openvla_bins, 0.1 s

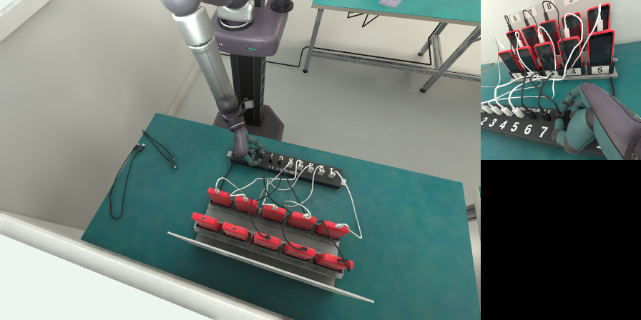R 78 -3 797, 76 52 40, -35 84 -41, 4, tips 17 32 107, 19 57 109, 6 45 63, -10 43 56, -21 42 49. Base. Camera 754, -6 -45 -89

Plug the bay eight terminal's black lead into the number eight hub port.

128 128 128 128 128 128 32 128 130 127 129 127 128 128 128 129 128 129 128 128 127 131 128 128 128
